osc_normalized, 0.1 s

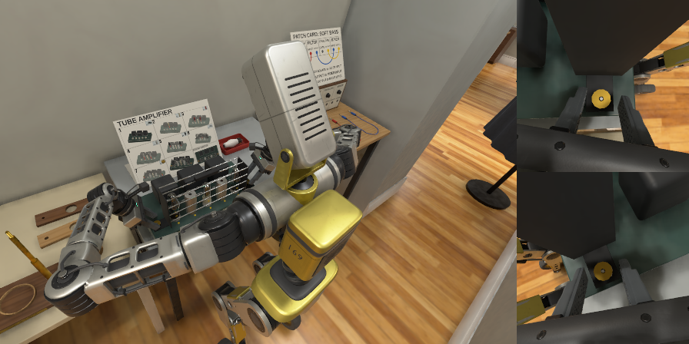R 356 -145 103, 15 52 -84, 96 -27 0, 42. L 379 267 102, -14 -52 -84, -96 27 0, 42. Base. Camera -209 418 885, 50 -54 -68, -65 -75 12

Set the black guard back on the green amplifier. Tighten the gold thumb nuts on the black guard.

[0.014, -0.060, 0.083, 0.000, -0.001, 0.083, -0.04, 0.005, 0.061, 0.086, 0.000, 0.000, 0.078, -0.03, 0.000, 0.000, 0.000]
